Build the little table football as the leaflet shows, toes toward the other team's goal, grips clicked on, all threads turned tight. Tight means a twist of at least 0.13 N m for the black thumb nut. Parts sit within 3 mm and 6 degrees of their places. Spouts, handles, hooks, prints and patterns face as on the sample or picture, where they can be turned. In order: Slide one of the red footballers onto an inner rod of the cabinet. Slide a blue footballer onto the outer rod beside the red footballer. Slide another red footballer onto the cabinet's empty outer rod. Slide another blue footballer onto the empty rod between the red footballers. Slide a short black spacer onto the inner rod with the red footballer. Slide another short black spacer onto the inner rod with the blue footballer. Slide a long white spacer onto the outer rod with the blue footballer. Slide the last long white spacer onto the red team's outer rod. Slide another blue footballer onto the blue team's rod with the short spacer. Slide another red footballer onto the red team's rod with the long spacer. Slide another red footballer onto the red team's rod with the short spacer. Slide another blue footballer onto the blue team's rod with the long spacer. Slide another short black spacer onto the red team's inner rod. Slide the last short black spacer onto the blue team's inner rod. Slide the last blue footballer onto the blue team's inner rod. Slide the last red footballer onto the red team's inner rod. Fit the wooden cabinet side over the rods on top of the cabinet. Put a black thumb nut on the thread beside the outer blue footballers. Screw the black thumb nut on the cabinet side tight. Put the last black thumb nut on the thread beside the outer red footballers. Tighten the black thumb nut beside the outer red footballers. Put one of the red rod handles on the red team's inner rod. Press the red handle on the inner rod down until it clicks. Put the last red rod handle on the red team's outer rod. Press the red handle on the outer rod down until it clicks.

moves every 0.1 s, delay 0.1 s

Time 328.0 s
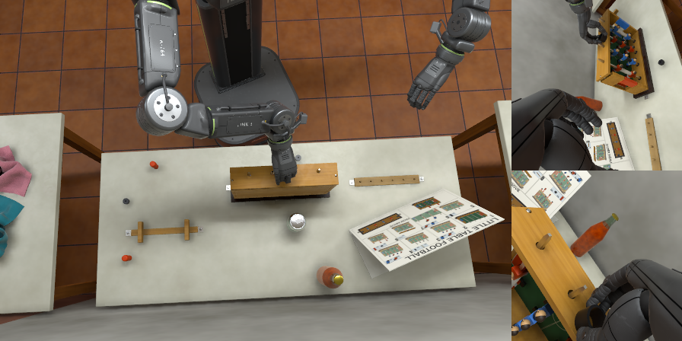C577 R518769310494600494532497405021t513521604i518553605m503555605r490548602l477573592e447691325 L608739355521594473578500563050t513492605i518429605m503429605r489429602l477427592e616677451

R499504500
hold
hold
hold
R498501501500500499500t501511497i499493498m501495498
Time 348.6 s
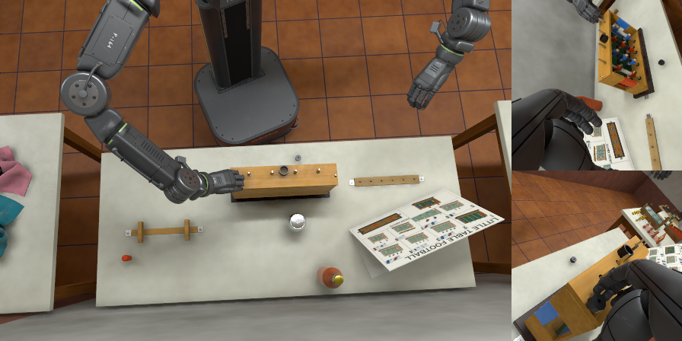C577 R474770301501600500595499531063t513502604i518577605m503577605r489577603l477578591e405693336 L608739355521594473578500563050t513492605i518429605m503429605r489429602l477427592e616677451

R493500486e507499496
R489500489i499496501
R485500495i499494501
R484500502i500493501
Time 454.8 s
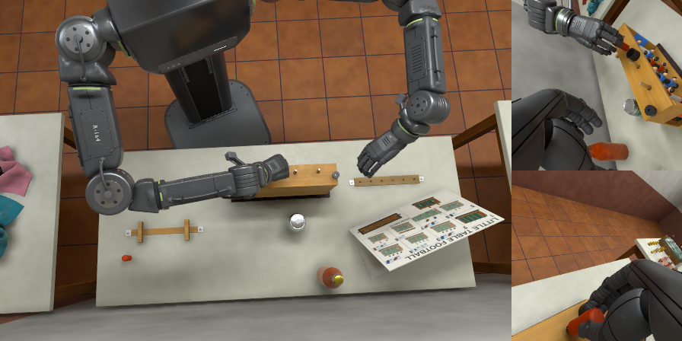C577 R509761309500600501584500555011t513525604i519548605m503550605r490544602l477546592e419703284 L573738309513594469592500538050t513492605i518430605m503429605r489429602l477427592e582688402

Rt506543474i497475487m503482492r500499500l500499500
Rm502481491r500497500l500497500
hold
hold
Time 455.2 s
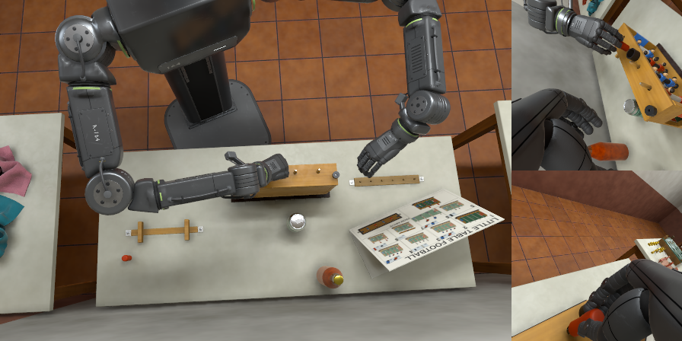C577 R509761309500600501584500555010t514526604i519547605m502550606r490543602l477544592e419703284 L573738309513594469592500538050t513492605i518430605m503429605r489429602l477427592e582688402

R500498500
R500497500
hold
hold
Rt504542474m502481489
hold
hold
R499499500
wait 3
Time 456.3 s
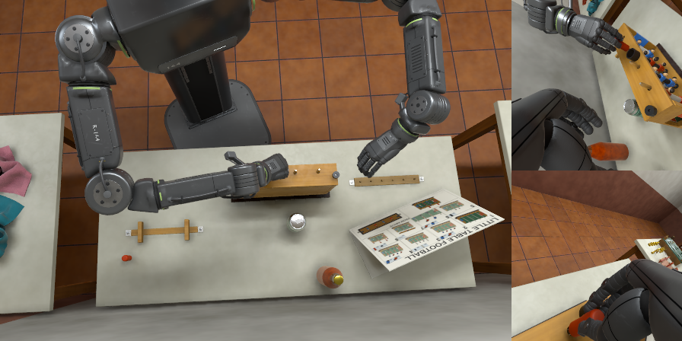C577 R509761309500600501584500555009t514527604i518547605m501550606r490541602l477543592e419703284 L573738309513594469592500538050t513492605i518430605m503429605r489429602l477427592e582688402

R499499501t503541474m503480489
hold
hold
hold
R500498500501500501500t501531486i498482492m500485493
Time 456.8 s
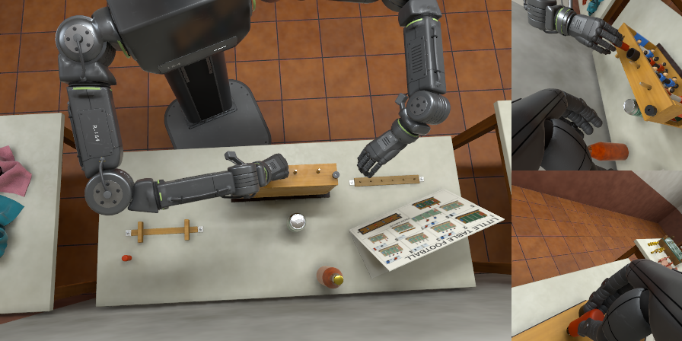C577 R509761309500600501584500555010t514526604i518547605m504551606r490541602l477543592e418703284 L573738309513594469592500538050t513492605i518430605m503429605r489429602l477427592e582688402

R501498500502500502500t500510497i499495498m500495498
R501497500t500499500i500501500m501500500r500501500l500501500
Rt500499500i500501500m501502500r500502500l500502500
Rt500500499i500502500m501502500r500503500l500503500
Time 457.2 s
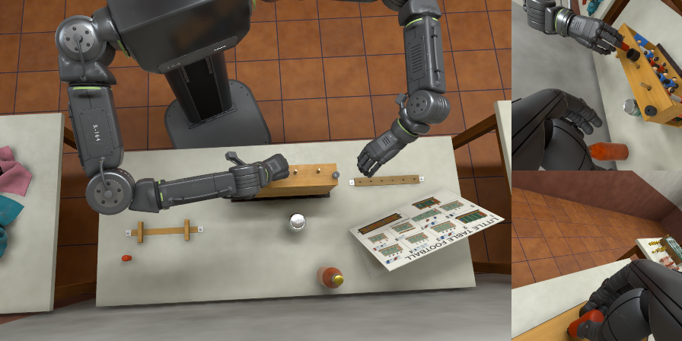C577 R509761309498600503584500555014t514523605i518549606m503551607r490542602l477543592e419703284 L573738309513594469592500538050t513492605i518430605m503429605r489429602l477427592e582688402

R499497500t500500499i500502500m500503500r500503500l500503500
R499492500499500499500t499497499i500507499m500506499r500508500l500506500
R499483500498500498500t498492500i500512499m500510499r500514500l499517500
R498473500497501498500t498487500i500516500m500513499r500517500l499520501
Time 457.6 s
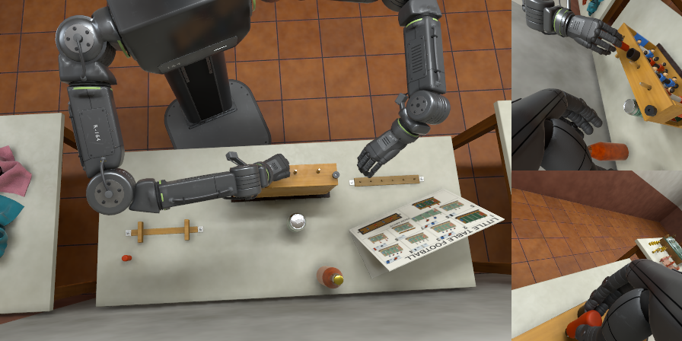C577 R509760309498600502584500555019t514522604i518551605m503555606r490546602l477547592e419702284 L573738309513594469592500538050t513492605i518430605m503429605r489429602l477427592e582688402

R497467500498503499500t499488500i499515500m500513499r500519500
R491472498498510500500t500493500m500508500r500514500l501512499
R486482495499517500500l501507499
R478494491499522500500i500501500
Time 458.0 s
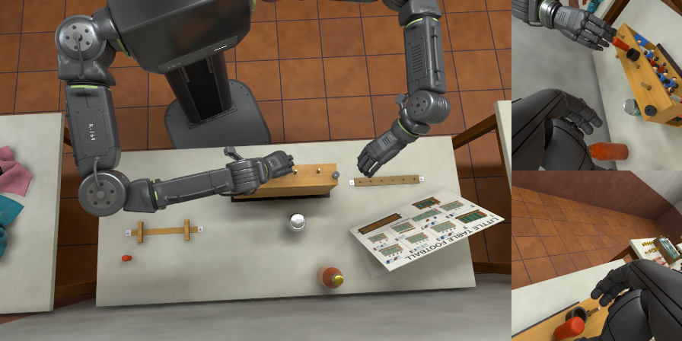C577 R508750308500600499587501549049t513509604i518570605m503570605r490569602l477569592e415696282 L573738309513594469592500538050t513492605i518430605m503429605r489429602l477427592e582688402

R473502488499524500500
R469507486498524500500
R466510485498525500500e464503503
R463512484499525501500
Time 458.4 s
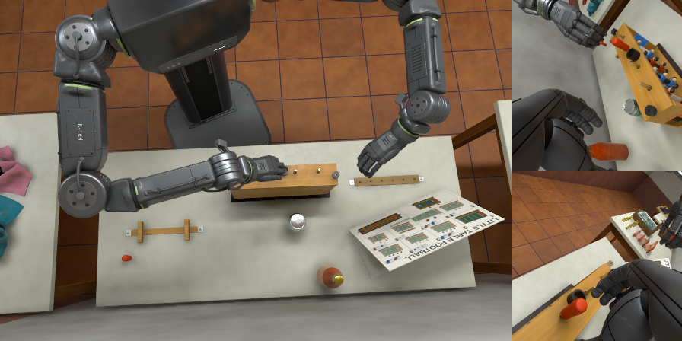C577 R500750304499600498597501524049t513508604i518570605m503570605r490570602l477572592e404697282 L573738309513594469592500538050t513492605i518430605m503429605r489429602l477427592e582688402

R461514483499525501500
R459516481499524501500
R458517480499524500500
R456517479499525500500
